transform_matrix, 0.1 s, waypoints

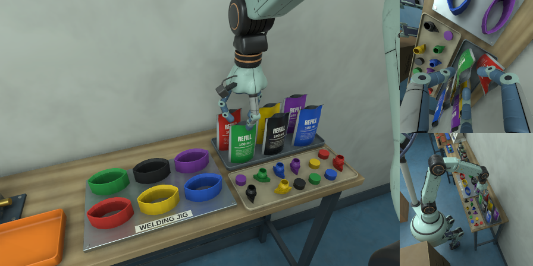R 404 -149 141, -1 0 -100, 92 -39 -1, 48, tips 0 -32 146, 28 16 146, -27 16 146. Camera 33 278 523, 63 -48 -61, -63 -78 -4
matrix: 0.389 0.921 -0.006 0.404 0.921 -0.389 0.003 -0.149 0.000 -0.006 -1.000 0.141; gripper: 0.048; thumb: 0.000 -0.032 0.146; index: 0.028 0.016 0.146; middle: -0.027 0.016 0.146

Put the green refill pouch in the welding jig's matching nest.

matrix: 0.373 0.928 -0.005 0.402 0.928 -0.373 0.003 -0.148 0.001 -0.006 -1.000 0.119; gripper: 0.037; thumb: 0.000 -0.027 0.146; index: 0.023 0.013 0.146; middle: -0.022 0.013 0.146
